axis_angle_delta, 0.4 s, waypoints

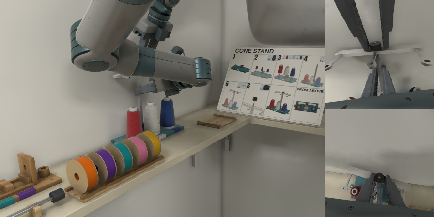R 693 -67 240, 48 11 -87, 21 -98 -1, 32. L 698 -63 156, 93 19 -31, 20 -98 -1, 11. Base. Camera -198 538 365, 76 -60 -25, -62 -78 -4

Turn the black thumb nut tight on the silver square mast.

right position: -0.8 0.8 0.0; rotation: -0.80 -0.16 -0.58 0.3; gripper: 3.1
left position: -0.1 0.2 0.0; rotation: -0.90 -0.34 0.29 0.7; gripper: 0.0
base: 0.0 0.0 0.0
